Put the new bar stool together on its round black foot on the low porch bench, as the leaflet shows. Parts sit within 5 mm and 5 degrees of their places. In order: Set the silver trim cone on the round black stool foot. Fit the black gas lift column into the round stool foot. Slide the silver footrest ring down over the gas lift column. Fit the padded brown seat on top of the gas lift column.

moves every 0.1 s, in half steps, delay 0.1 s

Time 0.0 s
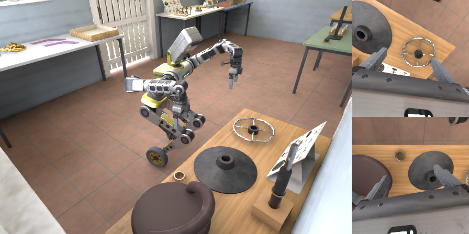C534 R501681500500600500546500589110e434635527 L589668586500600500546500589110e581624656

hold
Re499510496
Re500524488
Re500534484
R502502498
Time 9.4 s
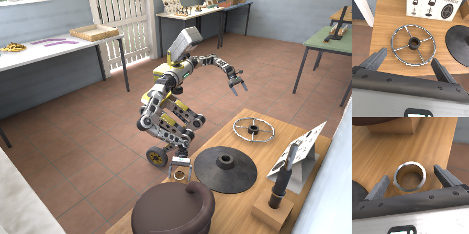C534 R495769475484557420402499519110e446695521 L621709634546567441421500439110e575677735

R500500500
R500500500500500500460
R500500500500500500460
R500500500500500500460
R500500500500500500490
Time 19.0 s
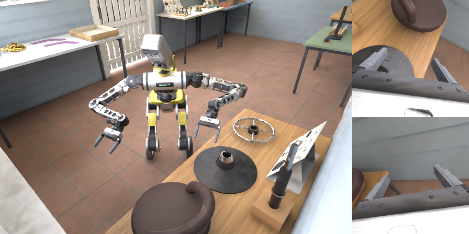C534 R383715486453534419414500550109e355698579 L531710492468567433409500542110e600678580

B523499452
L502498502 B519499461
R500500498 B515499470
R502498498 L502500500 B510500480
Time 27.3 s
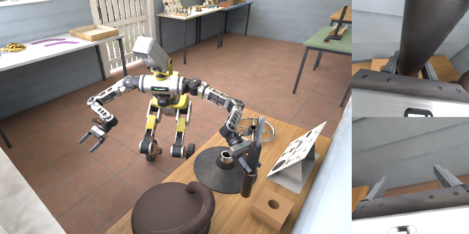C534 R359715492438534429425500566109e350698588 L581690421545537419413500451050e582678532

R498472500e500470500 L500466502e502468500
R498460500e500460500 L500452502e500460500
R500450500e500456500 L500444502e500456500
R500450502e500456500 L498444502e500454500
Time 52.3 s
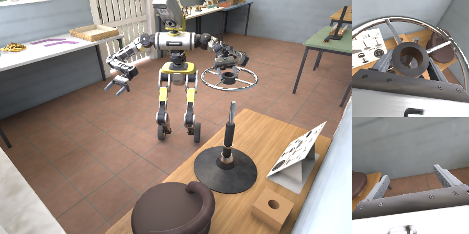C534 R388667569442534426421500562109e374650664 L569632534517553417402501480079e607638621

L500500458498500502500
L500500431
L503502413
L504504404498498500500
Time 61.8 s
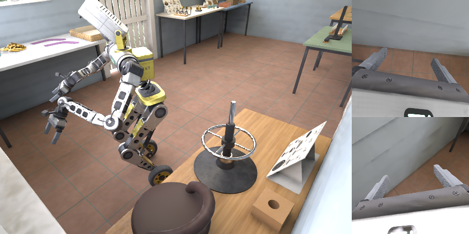C534 R284678579419553475470500596109e337659663 L320690483453577457432500573110e412668484

B502500510
B504500516
B506501522
R500500498 L500500498 B508501528
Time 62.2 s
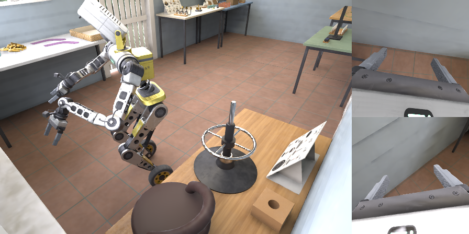C534 R284678573420553472467500594109e334659660 L323690479455577455429500570110e413668483

B509500533
B511500539
B512500544
R500500498 B513501549
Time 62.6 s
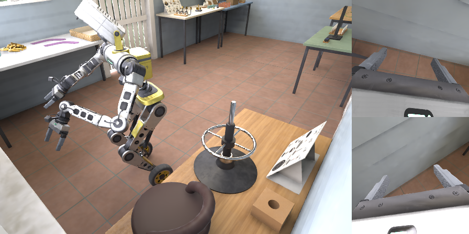C534 R283678558423553465458500591109e324660649 L331690468459577451423500563110e421668481

L502500500 B514501554
R500500498 B516501559
B517501563
B518501567
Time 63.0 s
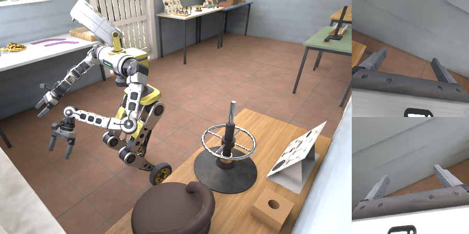C534 R284678528431553451442500581109e310660628 L349690448470577444412500547110e433668478

B518501570
B519501573
B520501576
B521502579
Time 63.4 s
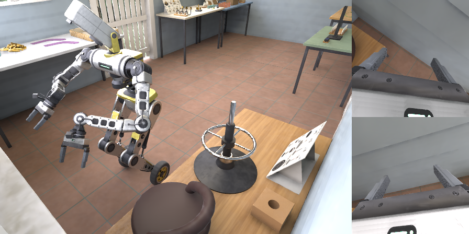C534 R292678498441553439428500569109e297660598 L371690433481577439405500530110e449668479

B521502581
L502500498 B522502582
B522501583
B522501583
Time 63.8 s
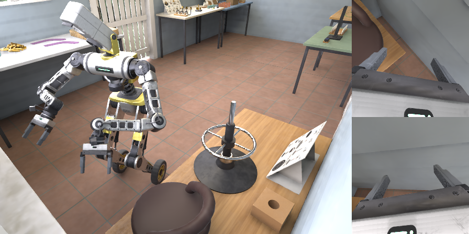C534 R311678463458553426413500549109e290660561 L403690419496577436400500505110e468668483

B522502583
B522502583
R502500498 B522502583
B521502582
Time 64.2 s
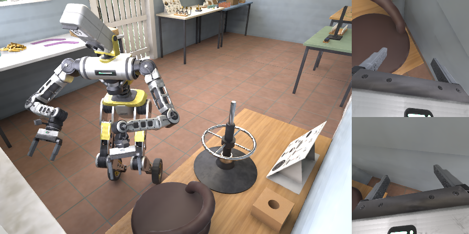C534 R342678429481553417402500522109e293660522 L443690414515577438403500476110e485668492

B521502580
B521501578
B520501575
B519501572
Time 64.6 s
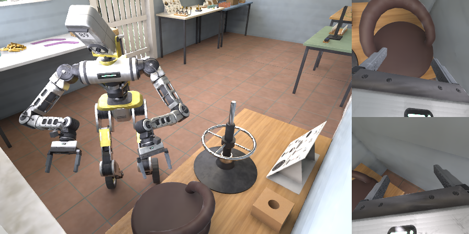C534 R375678409502553415400500497109e306660486 L477690418529577444412500453110e499668505

R500498502 B518501569
B517501566
R498500500 L498500500 B516501562
B515501557
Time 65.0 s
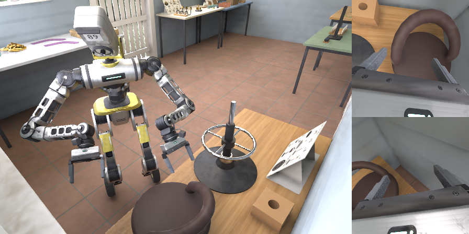C534 R407678398520553417403500476109e323660459 L504690429541577451423500436110e508668518

B514501552
B513500547
B511500543
R498500500 B510500537
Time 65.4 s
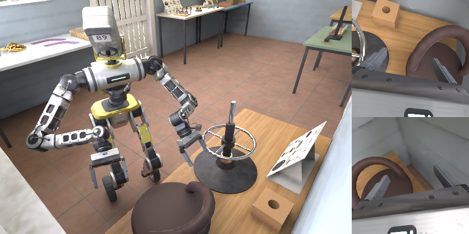C534 R432678395533553422408499461109e340660441 L523690440548577458434500425110e512668530

L500500500 B508501532
B507501526
B505500520
L498500498 B504500514
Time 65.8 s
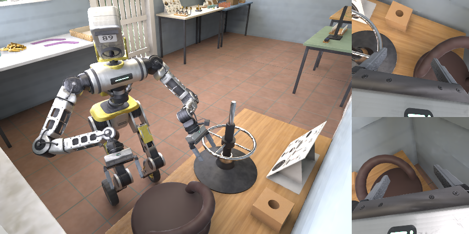C534 R446678395540553425412499453109e352660431 L533690449552577463442500419110e515668537

R498500500 B502500508
hold
hold
hold
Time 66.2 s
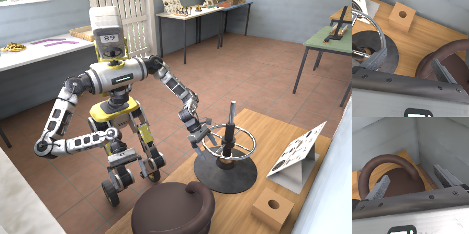C534 R449678395541553426413500451109e356660429 L535690450552577464443500418110e515668539

hold
R501514494500496502500 L492508499498502498500
R504532488497490504500 L481518495497504495500
R505560479495482507500 L465536491495508493500
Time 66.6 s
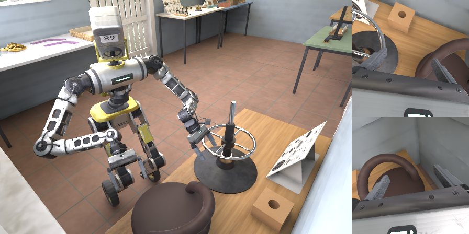C534 R449680394542553427414499449109e355659429 L534692450553576463442500418110e514668539

R504582472492476511500 L451550487492512489500
R500584474492472511500 L442560485490514486500
R497582479493472509500 L436566482488516486500
R502580476493474509500 L432568482486516486500
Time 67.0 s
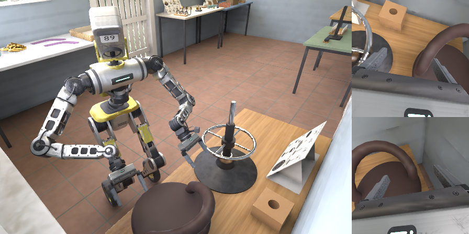C534 R450697388551553432425489435109e351659430 L523703447555569453435500424110e510673542

R511582469493476509500 L434566482486516486500
R520580465493478507500 L440558485488516486500
R524574463493480507500 L449548488489512490500
R520552473495484505500 L465534491493508495500
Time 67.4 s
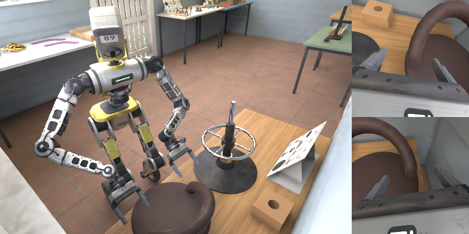C534 R453715381559553439439481423109e353661431 L509717443556558440427500432110e502679544

R513530484498490502500 L479522495497506495500
R505514491 L490510499
hold
L500500500
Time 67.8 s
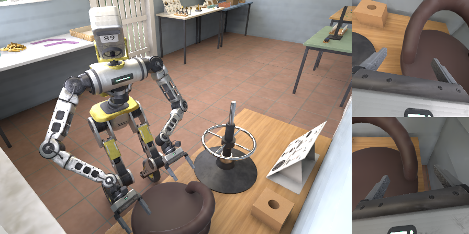C534 R455721378562553442444479420109e358663431 L504721442555555437424500435110e498681545

hold
R502500498 L502500498
R509506491498500502500 L509506491
R521514483 L517516480
R537528469 L532530464498498500500
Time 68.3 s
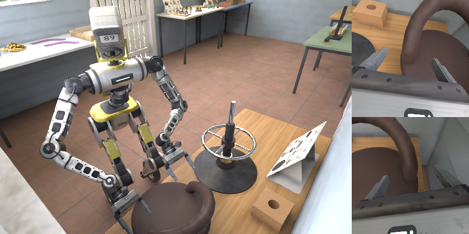C534 R456722377562553442444478420109e359664431 L505721442555555437424500435110e499681544

R549540459 L544540452
R549538459 L541540454
R540532466 L534532463
R528524474 L524524473
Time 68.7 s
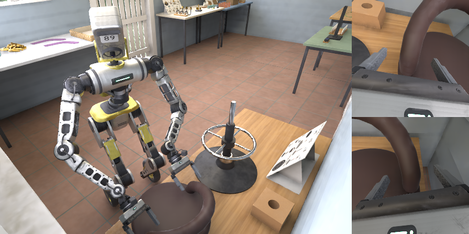C534 R464728370562553442444478420109e375666431 L512728434556554437425500434110e497680535

R519516483 L517516482
R509508491 L507508491
hold
L500500500
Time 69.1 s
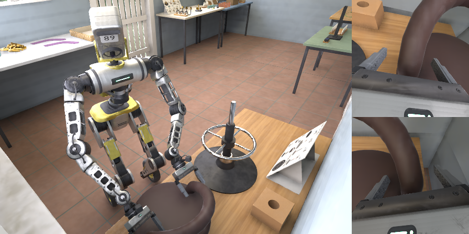C534 R470733365562553442444478420109e385667433 L517733428555554437425500434110e496679530

hold
R498500500500500500460 L500500500500500500460
R498500500500500500460 L500500500500500500460
R500500500500500500460 L500500500500500500460
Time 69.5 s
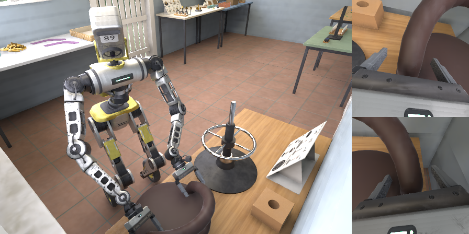C534 R470733365562552442444478420083e385667433 L517733428555554437425500434093e496679530

R500500500500500500460 L500500500500500500460
R500500500500500500460 L500500500500500500460
R500500500500500500490 L500500500502500500490
R500498500500500500490 L500498500502500500490
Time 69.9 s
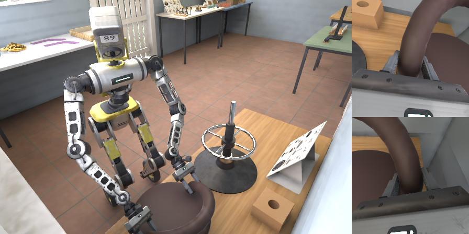C534 R470733365562553442444478420052e385667433 L517733428555554437425500434052e496679530

R500486498500500500490 L500488500500500500490
R500470498 L500470500
R500436498 L500438498
R503404496 L503406496
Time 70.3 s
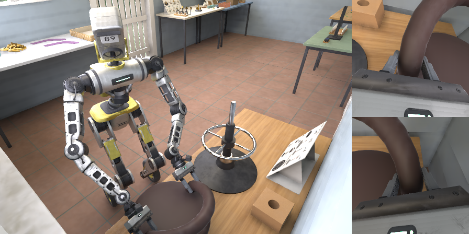C534 R470731365562554442444479420052e384666432 L517731428555556438425500434052e496679531

R502392498 L502388500
R502386502e461448462 L502388502
R501384508496500499500 L505390505496504497500
R503386519496502499500 L512392512496506497500
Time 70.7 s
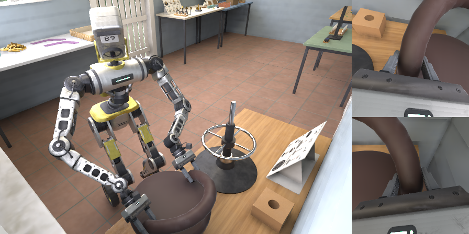C534 R469711366561554442444479420052e374655423 L517710429554556438425499434052e503676533

R505390531496504499500 L517394521497508495500
R507388537496506497500 L520392527497508495500
R508390542496506497500 L522394532497508495500
R508388544496506497500 L524394532497508495500
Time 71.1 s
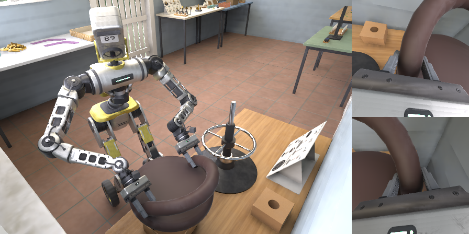C534 R470693372559554440440478423052e368647419 L520693433552556435422499437052e512670538

R507390546496506497500 L524394532499510496500e539464526
R507390546496508497500 L524394532499510496500
R507390546496508499500 L524396532497510495500
R507388548496508497500 L524396532497508495500
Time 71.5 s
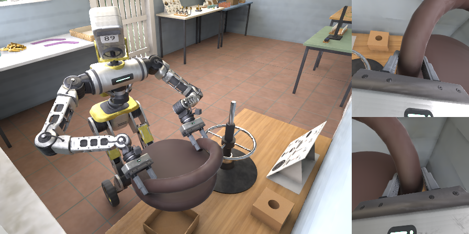C534 R471671384554554436435478427052e369641417 L526670441546556432418499443052e521662544

R507390548496506497500 L521396534497508495500
R507392548496506497500 L521398534497508495500
R506400543496506497500 L520406529497508495500
R505412537496506497500 L517418525499506496500
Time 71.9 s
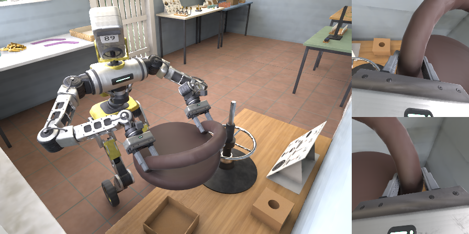C534 R473651394550554432431478431052e375635415 L531651448542556428414498449052e528652549

R502434527 L509440520499504496500
R502452516 L506460513
R499470508496500499500 L503478507499502496500
hold
